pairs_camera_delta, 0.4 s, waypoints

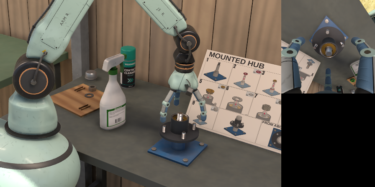R 132 60 1528, -3 90 43, -92 -19 34, 134, tips 0 -75 148, 65 37 147, -65 38 148. Base. Camera 856, 2 -90 -43

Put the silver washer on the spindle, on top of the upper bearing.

position x=-9 y=-43 z=+13 grip=-30 thumb thumb_x=+0 thumb_y=+12 thumb_z=-1 index index_x=-17 index_y=-10 index_z=-1 middle middle_x=+15 middle_y=-9 middle_z=-1 | base forward=+0 left=+0 turn_left=+0.0
